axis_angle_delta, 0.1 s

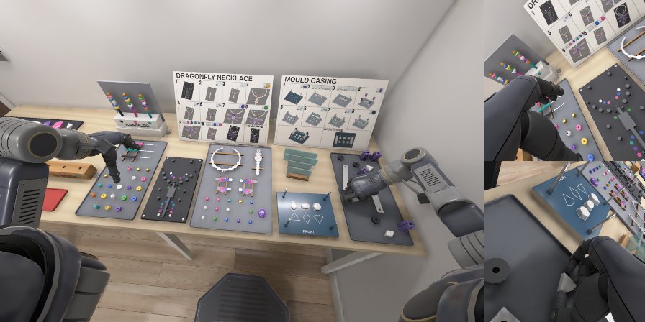R 459 -389 2, 0 0 -100, -21 98 0, 17, tips 17 24 107, 17 69 108, 6 44 74, -10 40 66, -21 39 59. L 403 368 230, 0 0 -100, -100 0 0, 96, tips 15 12 123, 21 -106 124, 4 -106 125, -13 -107 122, -28 -104 102. Base. Camera 107 7 664, 60 5 -80, 9 -100 0

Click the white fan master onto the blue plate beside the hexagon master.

right position: 0.0 0.0 0.0; gripper: 1.1; thumb: 0.1 0.4 0.0; index: 0.0 -0.4 0.0; middle: 0.0 0.0 -0.1; ring: 0.0 0.0 0.0; little: 0.0 0.0 0.0
left position: 0.0 0.0 0.0; rotation: -0.66 0.75 -0.03 0.1
base: 0.0 0.0 0.0
